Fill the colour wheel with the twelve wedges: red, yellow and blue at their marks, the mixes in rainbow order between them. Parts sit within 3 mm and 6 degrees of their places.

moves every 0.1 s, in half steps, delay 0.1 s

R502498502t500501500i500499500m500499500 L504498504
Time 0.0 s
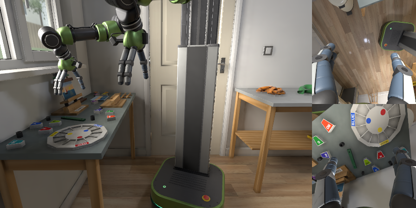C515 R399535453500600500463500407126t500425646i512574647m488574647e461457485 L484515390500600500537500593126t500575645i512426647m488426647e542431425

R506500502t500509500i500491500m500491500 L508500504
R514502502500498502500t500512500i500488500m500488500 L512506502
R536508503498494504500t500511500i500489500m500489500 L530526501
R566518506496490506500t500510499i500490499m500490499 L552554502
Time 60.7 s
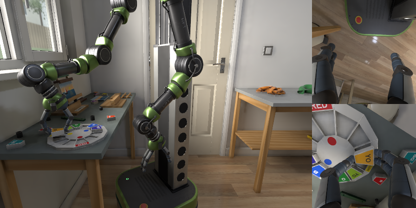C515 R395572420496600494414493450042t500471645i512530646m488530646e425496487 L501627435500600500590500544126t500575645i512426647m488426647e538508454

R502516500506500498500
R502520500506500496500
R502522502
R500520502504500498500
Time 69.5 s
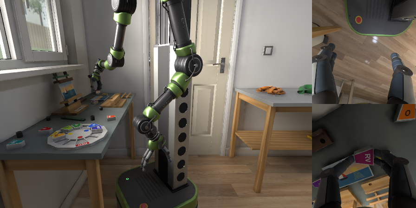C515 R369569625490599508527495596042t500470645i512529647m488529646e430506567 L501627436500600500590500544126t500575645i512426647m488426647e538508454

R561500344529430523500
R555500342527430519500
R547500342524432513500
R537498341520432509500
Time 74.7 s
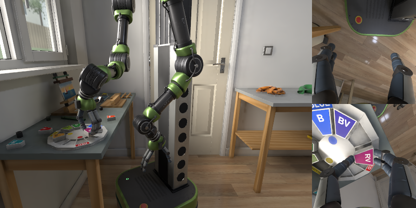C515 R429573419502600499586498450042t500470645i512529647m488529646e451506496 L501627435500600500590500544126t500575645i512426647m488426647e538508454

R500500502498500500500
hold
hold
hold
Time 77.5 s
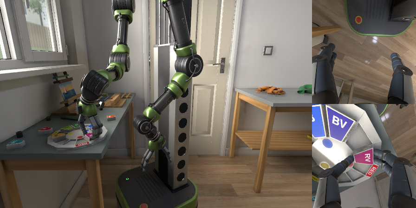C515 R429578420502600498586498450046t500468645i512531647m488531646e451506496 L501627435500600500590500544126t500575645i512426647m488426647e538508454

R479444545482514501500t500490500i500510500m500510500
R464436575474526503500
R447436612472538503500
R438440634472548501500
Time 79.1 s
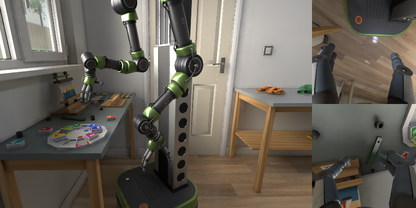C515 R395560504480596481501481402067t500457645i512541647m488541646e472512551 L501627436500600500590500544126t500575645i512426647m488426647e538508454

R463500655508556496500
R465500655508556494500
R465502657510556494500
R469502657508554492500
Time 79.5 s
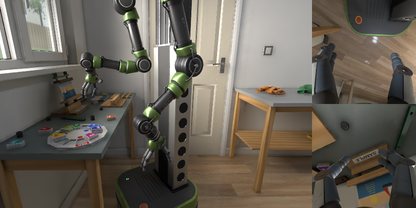C515 R389560531478597491469485406068t500457645i512541647m488541646e478511543 L501627436500600500590500544126t500575645i512426647m488426647e538508454

R471500659506554492500
R473500659504554492500
R475500661504554494500
R479500661504554496500
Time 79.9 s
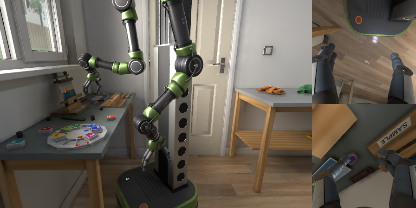C515 R384560558482598500440489421068t500457645i512541647m488542646e470513534 L501627435500600500590500544126t500575645i512426647m488426647e538508454

R483500661504554500500
R487500660502554502500
R489500662502554504500
R491500662502554504500
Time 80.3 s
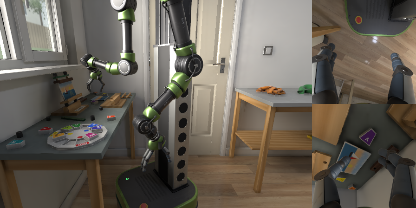C515 R381561586483598506418489444068t500457645i512541647m488542646e455515534 L501627436500600500590500544126t500575645i512426647m488426647e538508454

R493498662502554504500
R495500662500554502500
R499504664498554502500
R503510660498552500500
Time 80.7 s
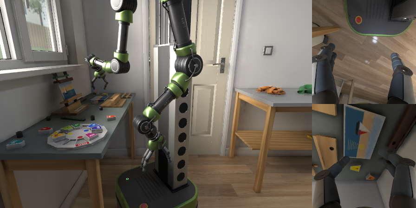C515 R380561614484598511405487473068t500457645i512541647m488542646e440513546 L501627436500600500590500544126t500575645i512426647m488426647e538508454

R504522644496548498500
R506534620492540494500
R504544582484528488500
R501544548479516483500
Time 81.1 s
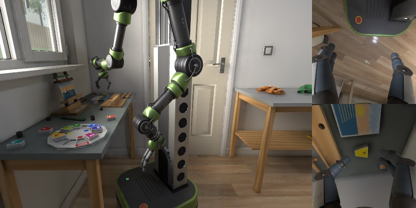C515 R381566638489599511401489500068t500457645i512541647m488542646e428506564 L501627436500600500590500544126t500575645i512426647m488426647e538508454

R501538520482506485500
R500528504488502488500
hold
hold
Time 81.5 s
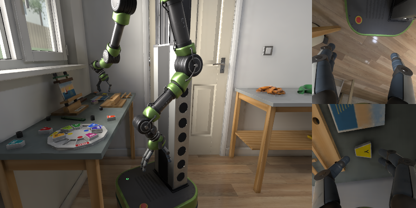C515 R381573642497600501400497505068t500457645i512541647m488542646e419498577 L501627436500600500590500544126t500575645i512426647m488426647e538508454

R502500498
hold
hold
hold
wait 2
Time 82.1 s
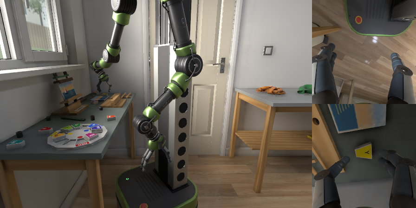C515 R381573642498600500400498506068t500457645i512541647m488542646e418497578 L501627436500600500590500544126t500575645i512426647m488426647e538508454

R502496496
hold
hold
R502498498
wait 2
R502506498t500505500i500495500m500495500
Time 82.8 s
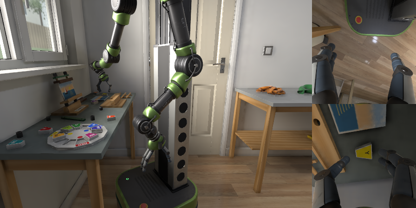C515 R381573641498600500400498505068t500457645i512541647m488542646e419497577 L501627436500600500590500544126t500575645i512426647m488426647e538508454

R502516498
R502526498t500505500i500495500m500495500
R500532500t500505500i500495500m500495500
R500530500t500505500i500495500m500495500
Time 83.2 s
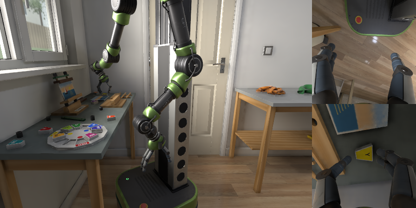C515 R381576641498600500400498505058t500462645i512537647m488537646e418497578 L501627436500600500590500544126t500575645i512426647m488426647e538508454

R500522500t500505500i500495500m500495500
R502512498t500505500i500495500m500495500
R502504498t500504500i500495500m500495500
Rt500504500i500495500m500495500
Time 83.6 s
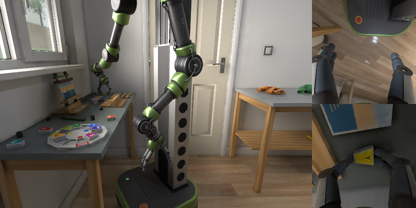C515 R381580641498600500400498505047t500468645i512531647m488531646e417495579 L501627436500600500590500544126t500575645i512426647m488426647e538508454

Rt500504500i500495500m500495500
Rt500501500i500499500m500499500
Rt500505499i500497499m500497499
R502494500t500508498i500494498m500495498
R502486500t500509498
R502474498504498504500t500509498i500493498m500493499
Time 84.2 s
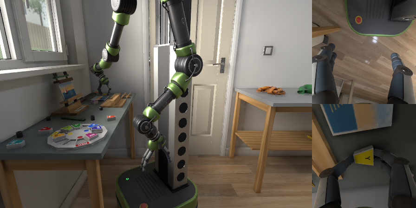C515 R381580641498600500400498505043t500469645i512529647m488529646e417495579 L501627436500600500590500544126t500575645i512426647m488426647e538508454

R502462498508498508500
R504454484514500514500i500493499
R505454464521500519500
R510462430523500523500
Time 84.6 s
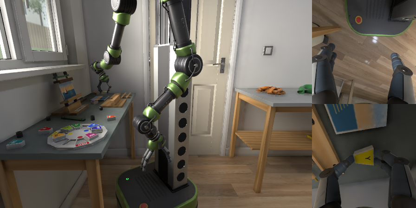C515 R381574640493600506400492505042t500470645i512529646m488529646e421500574 L501627436500600500590500544126t500575645i512426647m488426647e538508454

R513476396523498523500
R514486368519498523500
R511494352513498522500
R511498346507498522500
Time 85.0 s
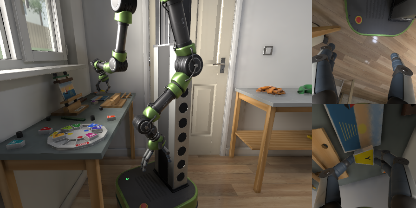C515 R383570623479596519402478502042t500470645i512529647m488529646e436511554 L501627436500600500590500544126t500575645i512426647m488426647e538508454

R509500346503498520500
R509500346499496518500
R507498346496496516500
R507500346492496514500
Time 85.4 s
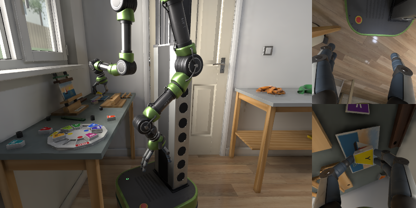C515 R384570596468593520405467500042t500470645i512529647m488529646e453515536 L501627436500600500590500544126t500575645i512426647m488426647e538508454

R507500346488496514500
R505500346484494512500
R503500346482494511500
R503500346480494507500
